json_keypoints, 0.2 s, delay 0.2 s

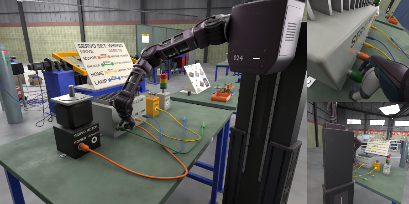R 356 -494 44, 32 -29 -90, -93 -29 -24, 21, tips 13 16 91, 14 63 92, 5 36 62, -8 34 55, -18 33 50. Base. Camera 754 335 471, -56 -77 -29, -81 59 -1
{"arm": {"points": [317.5, -459.1, 151.5, 375.1, -488.4, 48.4, 337.0, -500.4, 38.7], "thumb": [13.4, 15.8, 90.6], "index": [13.7, 62.5, 91.6], "middle": [5.2, 36.4, 62.2], "ring": [-8.5, 34.0, 55.2], "little": [-18.1, 33.3, 49.8]}, "base": [0.0, 0.0, 0.000]}

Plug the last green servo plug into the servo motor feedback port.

{"arm": {"points": [316.0, -455.3, 162.1, 373.6, -484.6, 58.9, 335.4, -496.6, 49.2], "thumb": [13.2, 14.9, 90.4], "index": [13.6, 63.0, 91.2], "middle": [5.2, 36.5, 61.7], "ring": [-8.5, 34.0, 55.3], "little": [-17.7, 33.3, 49.5]}}
